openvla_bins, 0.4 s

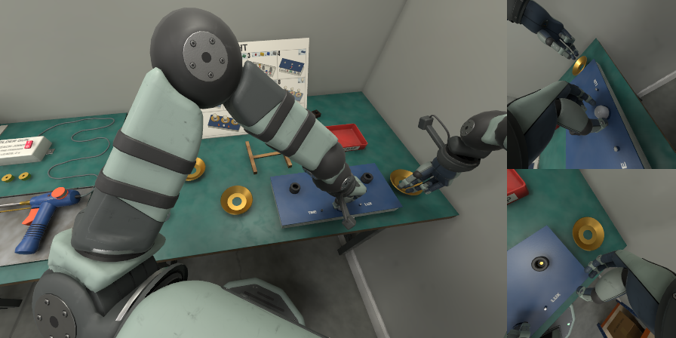R 395 45 515, -55 57 61, 82 22 53, 26, tips 12 20 104, 20 59 105, 6 58 105, -8 34 55. L 242 91 536, 1 59 81, -92 32 -22, 18, tips 13 -18 105, 13 -61 105, 5 -37 62, -8 -34 55. Base. Head 22 54. Camera 546, 0 -58 -81

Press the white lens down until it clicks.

128 128 128 128 128 128 83 128 128 128 128 128 128 128 128 128 128 128 128 142 119 126 128 128 128 58 128 128 128 128 128 128 128 128 128 128 128 128 128 128 128 128 128
